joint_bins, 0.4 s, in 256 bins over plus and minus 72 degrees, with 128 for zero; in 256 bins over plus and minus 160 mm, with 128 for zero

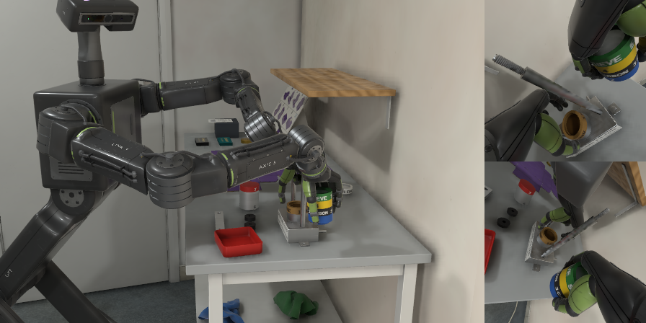R joints 78 28 -70 67 95 -66 -46, 609 -90 108, 14 -1 -99, 22 97 3, 50, tips 15 13 124, 21 77 126, 4 78 125, -13 71 121, -27 73 109. L joints 99 13 -107 88 61 -85 92, 555 45 96, -3 15 -99, -97 -26 -1, 68, tips 15 -5 124, 23 -88 126, 6 -88 125, -10 -40 66, -21 -39 59. Torso joints 376. Base. Camera 598 -1274 558, -14 95 -27, 99 15 0

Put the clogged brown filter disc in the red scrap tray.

128 128 128 128 128 128 128 92 128 128 128 128 128 128 128 128 128 128 128 128 128 128 128 125 127 126 127 125 129 130 153 128 124 128 128 131 128 128 132 128 128 128 128 128 128 128 128 128 128 128
